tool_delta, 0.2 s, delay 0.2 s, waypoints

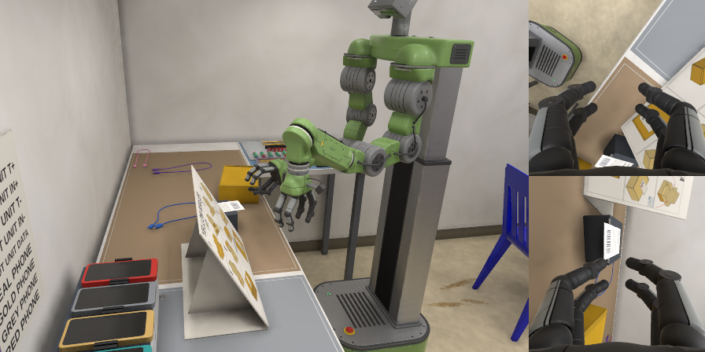R -27 541 1329, -82 31 -48, -25 -95 -18, 26, tips 18 -21 146, 18 21 147, -18 21 146, -18 -21 146. L 102 529 1039, 0 100 0, -68 0 -73, 59, tips 18 38 146, 18 -38 146, -18 -38 146, -18 38 147. Base. Camera 1464, 1 35 93, 100 -3 0

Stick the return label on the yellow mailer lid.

R541470525494484509501t500500500i500500500m500500500r500500501 L500500500501499500501t500501500i500500500m500500500r500500500 B500499500
